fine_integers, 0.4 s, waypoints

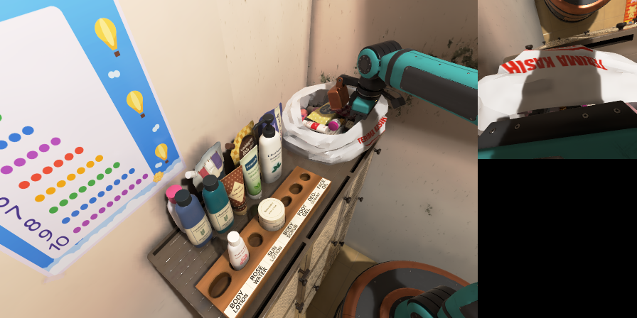R 480 -254 47, 4 0 -100, -3 100 -1, 24. Camera 306 447 601, 52 -48 -71, -76 -64 -13
48010,-25366,4699,-400,31012,-81,2384

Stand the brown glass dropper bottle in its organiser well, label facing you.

45286,-25128,5024,-391,31618,785,0
